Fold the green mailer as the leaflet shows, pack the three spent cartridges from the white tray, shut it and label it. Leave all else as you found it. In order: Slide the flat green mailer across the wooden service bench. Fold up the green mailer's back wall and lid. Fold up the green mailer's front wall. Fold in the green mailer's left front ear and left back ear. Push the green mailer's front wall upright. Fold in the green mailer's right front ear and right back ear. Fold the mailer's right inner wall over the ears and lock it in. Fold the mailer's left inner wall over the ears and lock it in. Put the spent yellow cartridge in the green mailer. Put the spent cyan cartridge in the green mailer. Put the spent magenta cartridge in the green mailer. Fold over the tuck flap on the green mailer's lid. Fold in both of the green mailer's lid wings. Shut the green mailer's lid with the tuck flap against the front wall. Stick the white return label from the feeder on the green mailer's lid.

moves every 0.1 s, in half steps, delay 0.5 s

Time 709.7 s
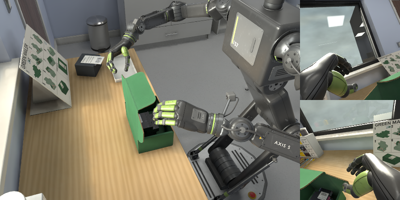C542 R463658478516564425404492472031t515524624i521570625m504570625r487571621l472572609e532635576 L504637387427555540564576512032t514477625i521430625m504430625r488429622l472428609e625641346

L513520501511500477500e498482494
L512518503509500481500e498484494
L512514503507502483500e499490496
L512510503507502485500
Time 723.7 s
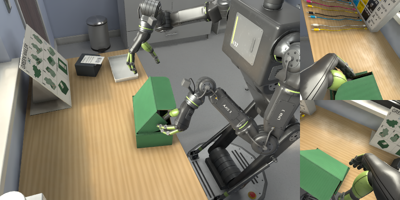C542 R490646464538591483409534478085t515497625i521597626m504597626r488597622l472597606e509632543 L504678416419555522497459591001t516462624i521449625m505444625r488450622l472449609e599684400

R513550473503500498500
R515540497 Lt500482493i499505498
R523532508
R527526510
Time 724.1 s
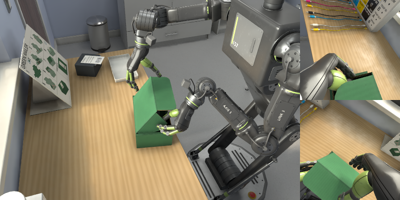C542 R493650441545589497413543474085t515497625i521597626m504597626r488597622l472597606e504620521 L504678416419555522498459591001t516462624i521449625m505444625r487450621l472449609e599684400

R517514507
R507504503
hold
hold
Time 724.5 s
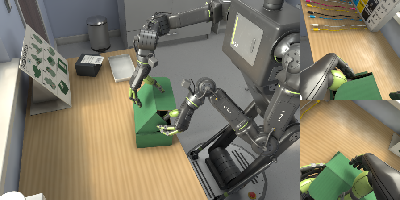C542 R495661434547588501414545475085t515497625i521597626m504597626r488597622l472597606e505625515 L504678416419555523498459591001t516462624i521449625m505444625r487450621l472449609e599684400

hold
R503498500 Li500505498r501500500
hold
R504498499
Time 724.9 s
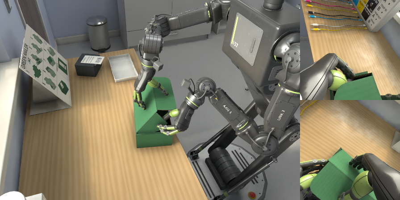C542 R499665435547588500414545475085t515496625i521597626m504597626r488597622l472597606e505628517 L504679416420555523498459591001t515462624i521449625m505444625r487450621l472449609e599684400

Rt501500500
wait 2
R502496506499506498500 L501498502t500491497i500502499m500506497
R501492512499510496500 L500498503t501500500i500501500m500501500
R502492513501512494500 L501498504t500502500i500498500m500498500r500498500l500498500
R503494510501512494500 Lt500503500i500495500m500495500r500496500l500495500
R503494510501512494500 L502496503t500505500i500489500m500493500r500492500l499491500
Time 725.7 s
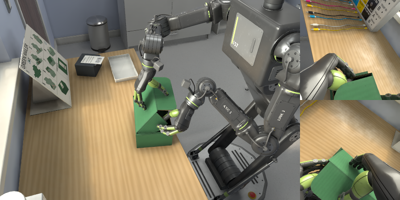C542 R499665435547588500414545475085t515496625i521597626m504597626r488597622l472597606e505628516 L504679416420555523498459591001t516462624i521449625m505444625r488449621l472449609e599684400

R501494509501512494500 Lt500504500i500490500m499494500r500490500l500490500
R502496506501512494500 L501496502t500502500i500494500m499499500r500493500l500492500
R502498506501510494500 L504498502l501495501
R504500505500506497500 L517498503
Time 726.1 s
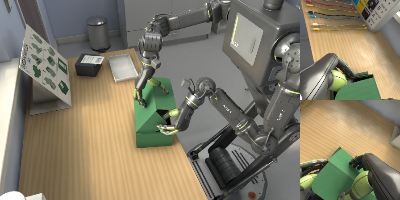C542 R499664437549587496414548482085t515496625i521597626m504597626r488597622l472597606e505628518 L504679417420555523498459591005t516465625i521448625m505442625r488448621l472448609e599684401

L532498504e521502492
R503498500500502500500 L551496503500506500500e540500476
Rm499499500 L561494496500516500500
L552492480500532500500
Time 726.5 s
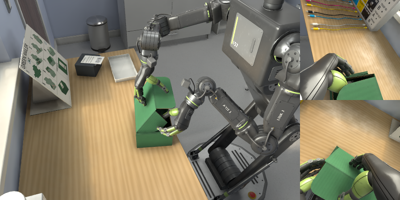C542 R499663438552585492415551489086t515496625i521597626m504598625r488597622l472597606e505628519 L504678417420555523498458591016t516469625i521438625m504437625r488438621l472438609e599684401

L536490461500548500500
L523486444500560500500e564436363
L515482435498564501500e561408352
L506484447491562504500e549404376
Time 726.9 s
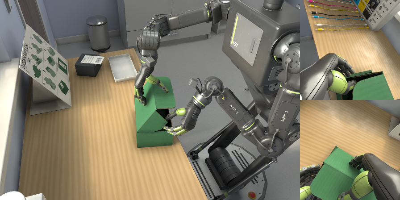C542 R499663439553585491415552492086t515496625i521597626m504598625r488597622l472597606e505628519 L512678418421555526501458591016t516469625i521438625m504438625r488438621l472436610e604684399

Rm501499500 L500488466481558511500e532412408
L496494478473556517500
L494494485468554518500
L491494487467552519500
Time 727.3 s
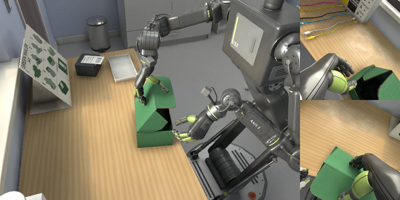C542 R499663438553585491415552492085t515496625i521597626m503597625r488597622l472597606e505628519 L520676408439555557539459582016t516469625i521438625m504438625r488438621l473436610e622671370

Rm500498500 L488496487465552520500
L487496489465552520500
L487496492466552522500
L485496493466554522500
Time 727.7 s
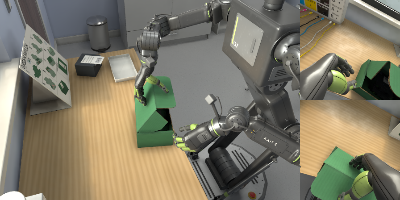C542 R499663438552585491415552492085t515496625i521597626m504597625r488597622l472597606e505628519 L520675402458561567571475566016t516469625i521438625m504438625r488438621l473436610e626657356

L485496493465554520500
L485494496465552520500
L486496501465552520500
L485496503469554522500
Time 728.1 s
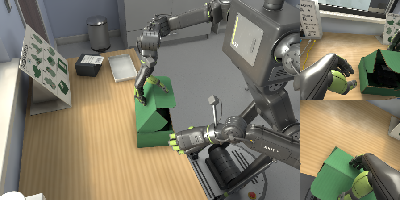C542 R499663438553585491415552492085t515496625i521597626m504597625r488597622l472597606e505628519 L518675400475573563593501536016t516469625i521438625m504438625r488438621l473436610e624644347

L484498504474554526500
L481502508485554531500
L478506514496554535500
L476510518500556537500
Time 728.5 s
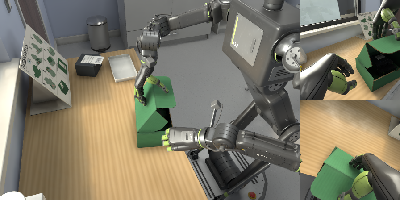C542 R499663438553585491415552492085t515496625i521597626m504597625r488597622l472597606e505628519 L515675398486585551598520494016t516469625i521438625m504438625r488438621l473436610e617638343

L475514523500556537500
Rm499499501 L474516526507554534500
L477520529515552528500
L479526532524552522500
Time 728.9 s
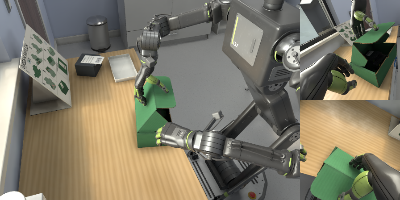C542 R499663438553585491415552492085t515496625i521597626m504597625r488597622l472597606e505628519 L511676398486589543581535453016t516469625i521438625m504438625r488438621l473436610e609642345

L481530536529550516500
L489530535523536508500
L495528528511518505500
Rm500500499 L502526513
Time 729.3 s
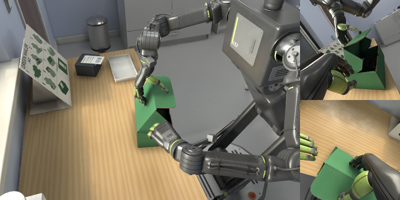C542 R499663438552585491415552492085t515496625i521597626m504597625r488597622l472597606e505628519 L505679403483583553545555429016t516469625i521438625m504438625r488438621l473436610e597653354

L505524504500502500500
L505520496
L501516494
R501500502 L500514497
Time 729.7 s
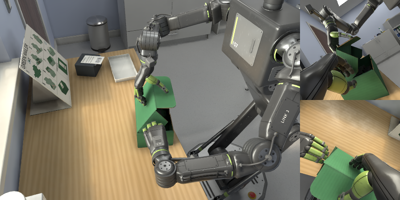C542 R499663438552585491415552492085t515496625i521597626m504596626r488597622l472597606e505628519 L501685411494570571516571431016t516469625i521438625m504438625r488438621l473436610e578659368

L501512502m499505500
Lm499507499
Rm501499501 Lm499508499
R502500503t500504500i500497500m501494501r500495500l500495502 Lm500509499
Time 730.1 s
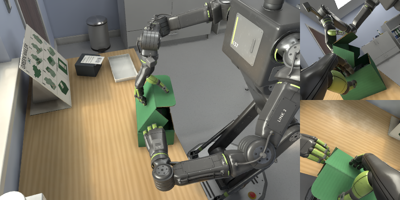C542 R499663438552585491415552492086t515496625i521597626m503598625r488597622l472597606e505628519 L502689411495569572514572432017t516469625i521438625m504435625r488438621l473436610e576660371

R512506506498500511500t500511500i500490500m500487501r500488500l500488503 Lm500510498
R521514509499500526500i500490499m500488500r500488500l500488502 Lm500511498
R527518510499502533500t499510500i500490500m500488500r500488500l500496500 Lm499512497
R525518511497502534500t499496500i500496500m500488500r500495500
R519520509496502532500i500495500m500495500r500495500l500499499e501502512 Lm500512496
R514520505496502532500i500496500m500495500e502504506 Lm500513496
